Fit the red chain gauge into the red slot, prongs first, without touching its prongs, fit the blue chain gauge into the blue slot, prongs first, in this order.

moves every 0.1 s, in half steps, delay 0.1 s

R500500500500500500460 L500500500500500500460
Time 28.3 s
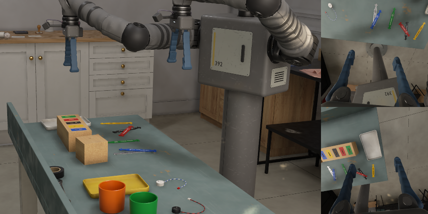C515 R414596752500600500466500594124e478557706 L517579691500600500466500594124e572518629

R497490491499510502460 L500500500500500500460
R491472477500524504460 L500500500500500500460
R483456463500536507500
R478446453500542512460 L500500500500500500460
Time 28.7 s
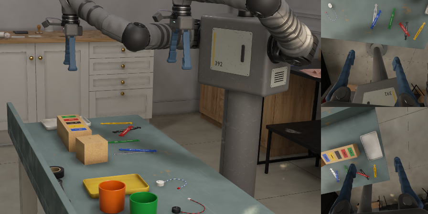C515 R414594750498600500474500597115e479557705 L517579691500600500466500594115e572518629

R473446447499544516460 L500500500500500500463
R472448441500544522460
R470454440501542527463
R469460437503538533500e521554485
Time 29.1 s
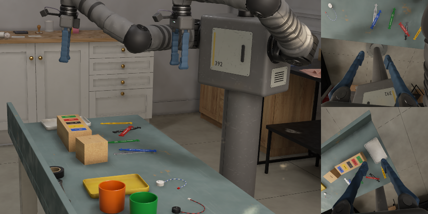C515 R409585742489599502499498600037e480559704 L517579691500600500466500594066e572518629

R473468439505532537500e526568486
R477474440507528540500e527586491
R483480441509522544500
R489486443511516545500
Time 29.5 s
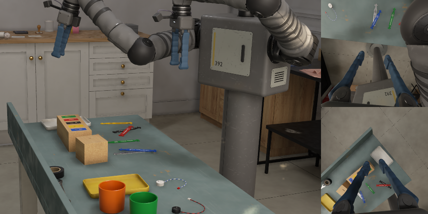C515 R405579732469595509519496598029e484569702 L517579691500600500466500594066e572518629

R493492448513510546500
R498496451514506548500
R502502456517500547500
R506506461520496546500
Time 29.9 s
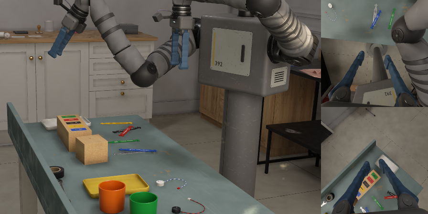C515 R404578723446582519526495596029e487590705 L517579691500600500466500594066e572518629

R507510467522492543500
R510514470523490541500e486614598
R512516474523486541500e480604608
R515520477526484541500e478594619
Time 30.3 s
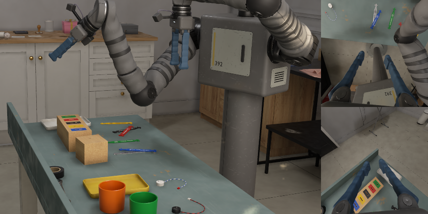C515 R405579718427563526525489596029e487610718 L517579691500600500466500594066e572518629

R519522481527482539500
R521524485528480537500
R524526492529480536500
R528530494530478534500
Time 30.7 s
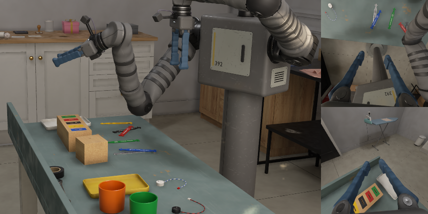C515 R409583714412540526519479596029e483625737 L517579691500600500466500594066e572518629

R533532500531478532500
R541536503531476530500
R549538508531476530500
R557540511531476530500
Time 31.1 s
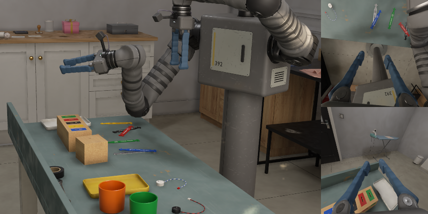C515 R416589714403516518511463592029e480634765 L517579691500600500466500594066e572518629

R565542514534476529500
R571544515534474529500
R500500500500500500500
hold
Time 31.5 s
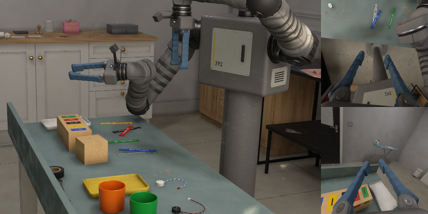C515 R420592715401506513509456590029e480635776 L517579691500600500466500594066e572518629

hold
hold
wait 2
Re484488506
Re462472514
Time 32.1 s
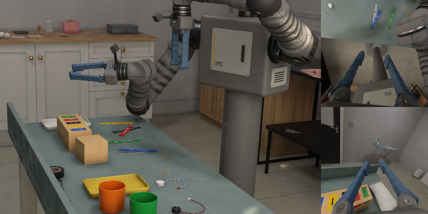C515 R421592715401506512508456590029e480635776 L517579691500600500466500594066e572518629

Re444454521
Re438446522
Re439444520
R497500501e448448514
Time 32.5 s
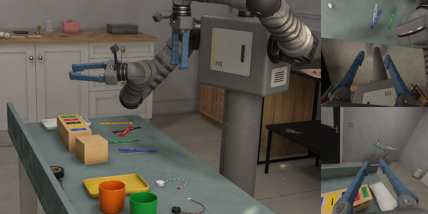C515 R421592715401505512509456589029e473629779 L517579691500600500466500594066e572518629

Re466466509
hold
hold
hold
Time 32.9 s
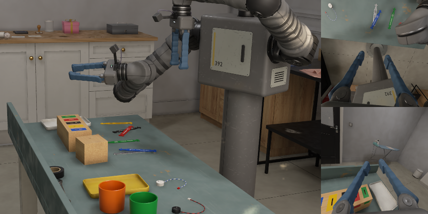C515 R421592715401506512509456590029e466623781 L517579691500600500466500594066e572518629

hold
R514508519509494508500e503500540
R529518536518488516500e504496581
R545528553527482525500e507486619
R556532560532480528500e508474631
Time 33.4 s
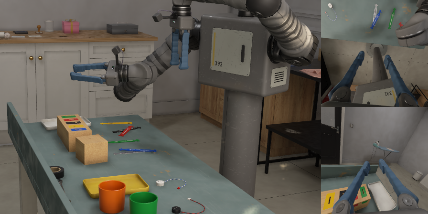C515 R423593718401502510508453588029e466623786 L517579691500600500466500594066e572518629

R571538560534482529500
R583542556535484530500 L499502502
R595544548535486530500 L490508508501506503500
R605544540537486531500e546506575 L479518515500512504500
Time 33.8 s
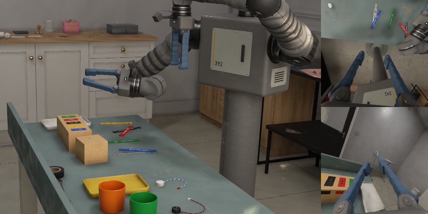C515 R433599727401485498508439579029e469619807 L517579691500600500466500594066e572518629

R615544536538486529500e551510569 L459536530499518509500
R621544531539484528500 L441554543499520509500
R626546529540482523500 L426568555500522512500
R628548526539478521500 L420576560500522512500
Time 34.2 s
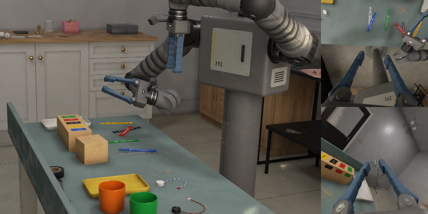C515 R451606734406471484513425565029e477620819 L511584695496600500474499597066e567521631

R631550523537474519500 L418578561500522512500
R628554519536470518500 L418580561500522512500
R627560513534468517500 L418582561500520512500
R627566506533466515500 L418584561501522513500
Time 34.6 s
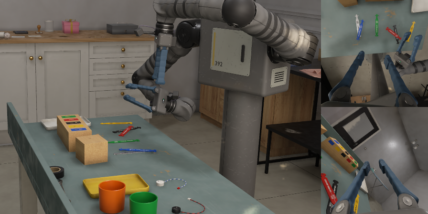C515 R472614738413466464513414549029e484619830 L498597705491600500487498599066e555528639

R627572499533464512500 L419586559501522513500
R627576492532462509500 L421586559501522513500e445566552
R624582485532462509500 L423588557500522512500e449568553
R620584480532462506500 L425590556500522512500
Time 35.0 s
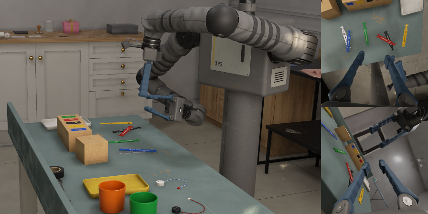C515 R493626738424470442511407534029e489618834 L485611715486599502499498600066e545537648

R613586473531462503500 L427594553500522512500
R606586469532462502500 L435594549501522513500
R593582467533466497500 L446588539500522514500
R577574469530468494500 L460578529501520513500
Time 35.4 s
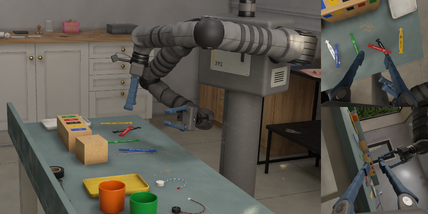C515 R514641734441481421508402517029e492622833 L472628725480598504513498599066e536551659

R559560472528474490500 L475560517500520512500
R544544476524478489500 L487542508501518510500
R527526484517486492500 L495524504500512507500
hold
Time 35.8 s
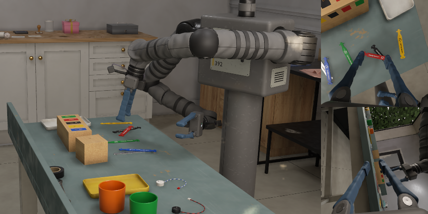C515 R523650730451495413502400504029e491623831 L468637727476597506523499597066e535556660

R505506496 L500504500501504503500
R501502498
hold
L500500500500500500500
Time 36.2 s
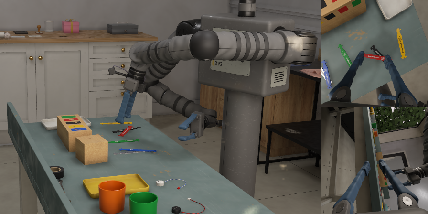C515 R525652729454500411500400500029e490622830 L468639728474596507526500596066e536557659

L500516500
L500546500500498500500
L500564500e497544505
L500560500e498544506
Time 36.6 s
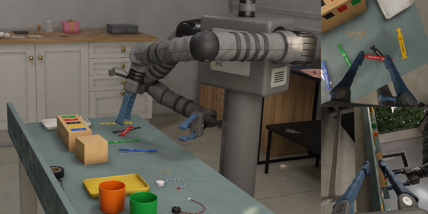C515 R525652729454500411500400500029e490622830 L468641728474596507526500596066e535558660

L500544500
L500528500
L509518497500496500500
L525510490498490499500
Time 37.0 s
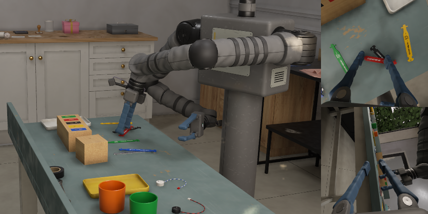C515 R525652729454500411500400500029e490622830 L468649728474596507526500597066e535564660

L549510479498478496500
L570510469498466496500
L583510463499456494500
L587508461497452493500e517494463
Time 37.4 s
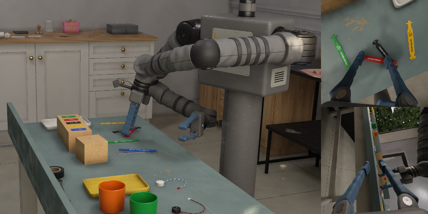C515 R525652729454500411500400500029e489622830 L474650725474596505516499599066e537563657

L584508466497450493500
L577508469498448492500
L568508473500448493500
L561508475500448493500
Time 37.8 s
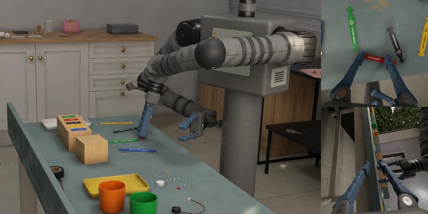C515 R525652729454500411500400500029e489622830 L487650720476597498488500599066e539562651

L554508480503448492500
L550508482503448492500
L543508485503448492500
L539508487503448495500e505522492
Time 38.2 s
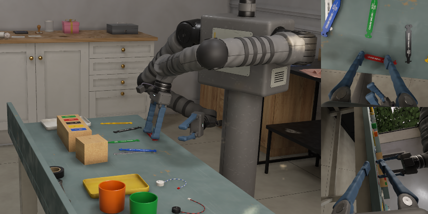C515 R525652729454500411500400500029e489622830 L496650716481598492460500592066e541562649

L533508490503448495500e505526492
L530508491503448495500
L526508493503448495500
L524508496505448496500
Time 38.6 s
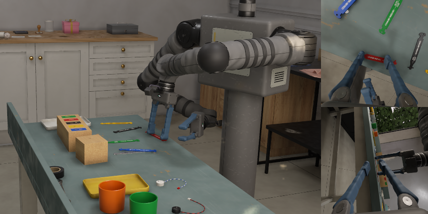C515 R525652729454500411500400500029e489622830 L501650715486598489436500577066e542565648

L521508497505448496500
L520508499505448496500
L518508498505448496500
L519508500507448497500e510534492
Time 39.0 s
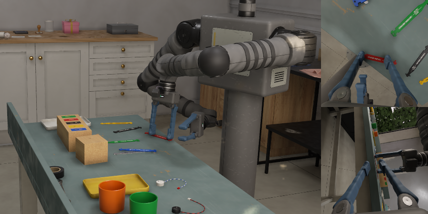C515 R525652729454500411500400500029e489622830 L505650714492599488416500555066e542567647

L519508500507446497500e511536490
L521508501506448499500e511536490
L523508501506448499500e512534489
L524508499506448499500e515534488
